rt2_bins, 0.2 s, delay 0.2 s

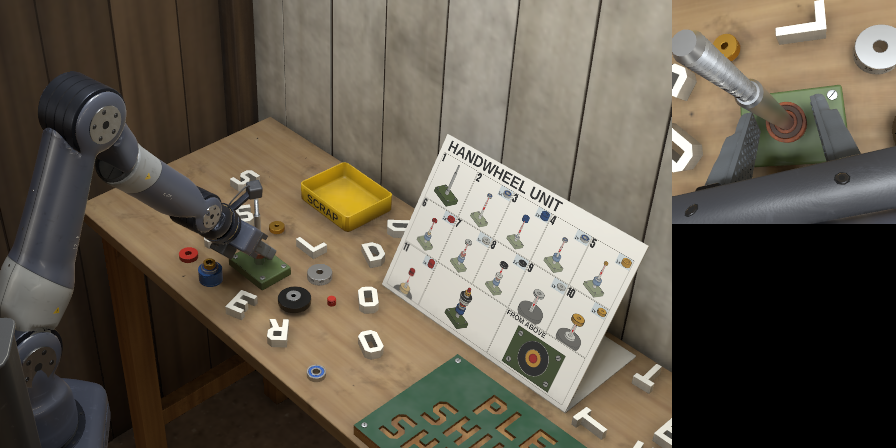R 438 -363 877, 46 -44 -77, -69 -72 0, 45. Base. Camera -1140 -375 2153, 79 -6 -61, -8 -100 0

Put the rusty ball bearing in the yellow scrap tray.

0 128 128 128 128 128 128 244 128 128 128
